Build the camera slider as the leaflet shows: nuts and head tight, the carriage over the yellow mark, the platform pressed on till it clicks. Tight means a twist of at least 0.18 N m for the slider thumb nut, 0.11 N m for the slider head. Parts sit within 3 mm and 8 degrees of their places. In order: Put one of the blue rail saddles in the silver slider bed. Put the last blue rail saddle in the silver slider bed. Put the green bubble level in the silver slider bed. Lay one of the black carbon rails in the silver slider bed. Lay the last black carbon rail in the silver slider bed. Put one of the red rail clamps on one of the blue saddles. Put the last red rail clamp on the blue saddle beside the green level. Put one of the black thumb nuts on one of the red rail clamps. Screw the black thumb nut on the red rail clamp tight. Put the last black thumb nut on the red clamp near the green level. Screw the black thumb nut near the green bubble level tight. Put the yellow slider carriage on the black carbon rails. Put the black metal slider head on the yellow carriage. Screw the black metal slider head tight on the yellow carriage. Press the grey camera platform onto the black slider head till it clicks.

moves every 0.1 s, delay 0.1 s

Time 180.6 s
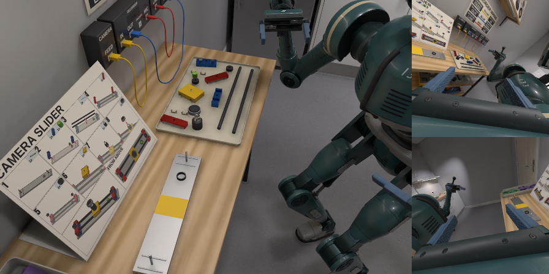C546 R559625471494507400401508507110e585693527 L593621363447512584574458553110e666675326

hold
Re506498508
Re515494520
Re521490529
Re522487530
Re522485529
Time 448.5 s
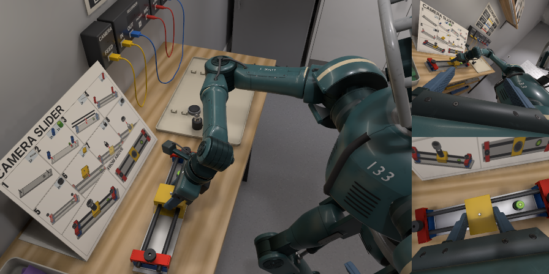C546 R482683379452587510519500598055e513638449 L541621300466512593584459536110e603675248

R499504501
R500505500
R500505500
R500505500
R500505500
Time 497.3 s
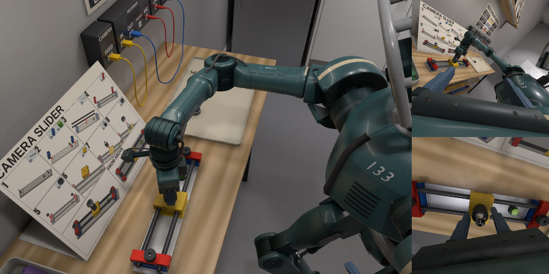C546 R482681379500600501471499596047e512636448 L541621300466512593584459536110e603675248

R500500500500450499500
R500500499500453500500
R500500500500460500500
R500500500500475500500
hold
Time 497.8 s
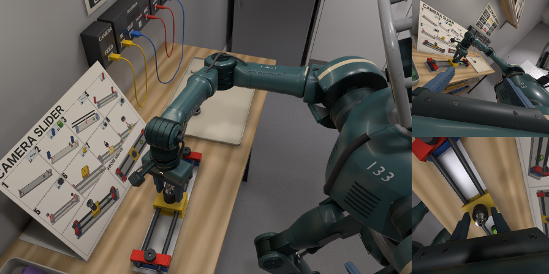C546 R482681379500600500409500542047e512635448 L541621300466512593584459536110e603675248

hold
hold
R500487500
R500473501
R501463506499502500500
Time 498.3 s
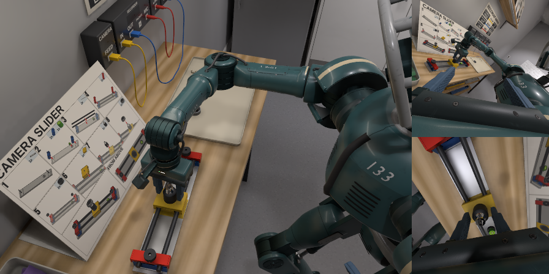C546 R482680379500600500406500534047e512634448 L541621300466512593584458536110e603675248

R502464514498505501513
R504475529496510502500
R506486542494515503500
R507495551493517503500
R507499553493518504500
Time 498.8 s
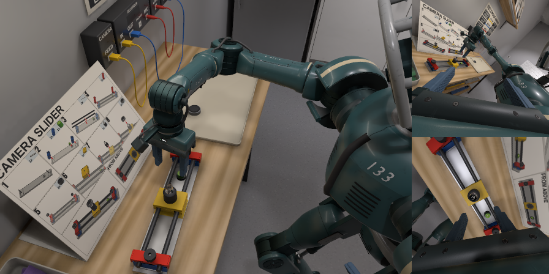C546 R484665390497600495411500546060e517629459 L541621300466512593584458536110e603675248

R507500553493518505500
R507500554494518505500
R507500553495517505500
R507500554495518506500
R507500554495518506500
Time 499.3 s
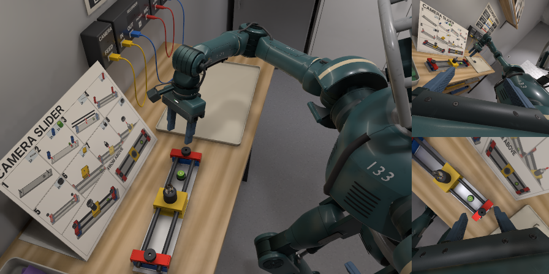C546 R486665415487598486428500570060e537632484 L541621300466512593584459536110e603675248

R507500554495518507500
R506500554496518507500
R506500555497518507500
R507500556497518507500
R507502555498517507500
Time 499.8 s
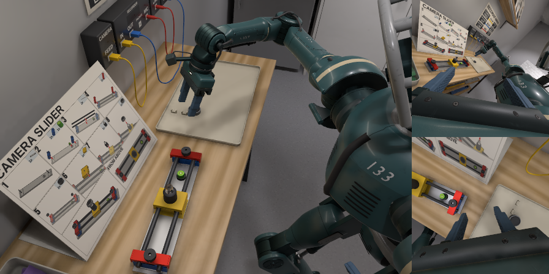C546 R489665446469594485458500591060e565630499 L541621300466512593584459536110e603675248

R507510553498516507500e547495506
R506521550499516507500e544497503
R505534539500513506500
R504542526500508504500
R502538514500504502500
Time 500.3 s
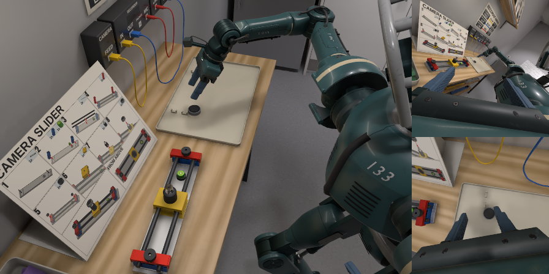C546 R492673471454589493485500599060e588627502 L541621300466512593584459536110e603675248

R501529506
R501516501
hold
hold
hold
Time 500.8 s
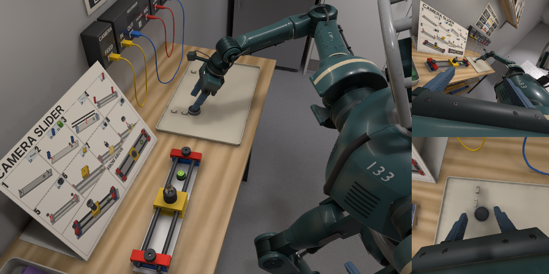C546 R492686475452588494489500599060e589626501 L541621300466512593584459536110e603675248

hold
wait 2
R498508500
R496515499500500501500
R497519499
R499517500
